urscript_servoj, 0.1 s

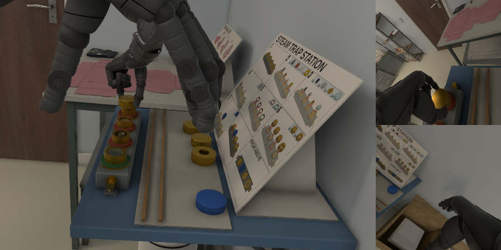R joints 106 60 -55 99 -100 104 -146, 472 -340 282, 0 0 -100, 100 0 0, 96, tips 15 -12 123, 21 106 124, 4 106 125, -13 107 122, -28 104 102. L joints 132 13 -141 83 132 -99 173, 462 204 81, 0 0 -100, 66 -75 0, 26, tips 15 -19 124, 15 -74 125, 6 -45 63, -10 -42 56, -22 -42 51. Torso joints 245. Base. Camera 478 -603 386, 15 90 -41, 99 -12 11
servoj([1.8581, 1.0536, -0.9593, 1.7280, -1.7525, 1.8186, -2.5563]) # right
rq_move(0) # right
set_thumb([0.015, -0.012, 0.123]) # right
set_index([0.021, 0.106, 0.124]) # right
set_middle([0.004, 0.106, 0.125]) # right
set_ring([-0.013, 0.107, 0.122]) # right
set_little([-0.028, 0.104, 0.102]) # right
servoj([2.3021, 0.2318, -2.4630, 1.4514, 2.3006, -1.7324, 3.0119]) # left
rq_move(186) # left
set_thumb([0.015, -0.019, 0.124]) # left
set_index([0.015, -0.074, 0.125]) # left
set_middle([0.006, -0.045, 0.063]) # left
set_ring([-0.010, -0.042, 0.056]) # left
set_little([-0.022, -0.042, 0.051]) # left
set_torso([0.245])
set_base([0.000, 0.000, 0.0000])

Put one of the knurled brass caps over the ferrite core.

servoj([2.2959, 0.2333, -2.4645, 1.4517, 2.2963, -1.7272, 3.0128]) # left
rq_move(226) # left
set_thumb([0.016, -0.037, 0.121]) # left
set_index([0.017, -0.056, 0.122]) # left
set_ring([-0.011, -0.043, 0.055]) # left
set_base([0.000, 0.000, 0.0002])
